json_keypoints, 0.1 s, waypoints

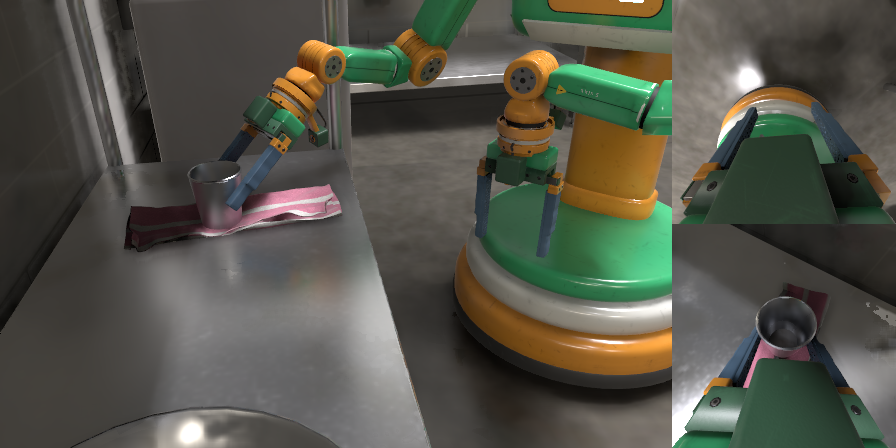R 462 -361 345, 74 -19 -64, -25 -97 0, 64. L 224 -40 266, 0 0 -100, 0 -100 0, 80. Camera 901 220 682, -66 -57 -49, -63 77 -4
{"right": {"points": [372.5, -338.2, 421.7, 471.9, -320.6, 344.7, 451.1, -401.5, 344.6]}, "left": {"points": [224.5, -39.9, 385.9, 224.2, -89.8, 265.9, 224.2, 10.2, 266.0]}}

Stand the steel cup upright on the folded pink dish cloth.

{"right": {"points": [371.9, -337.6, 416.6, 470.5, -321.1, 338.9, 450.5, -399.4, 339.0]}, "left": {"points": [224.1, -39.7, 385.9, 223.9, -89.6, 265.8, 224.0, 10.4, 265.9]}}
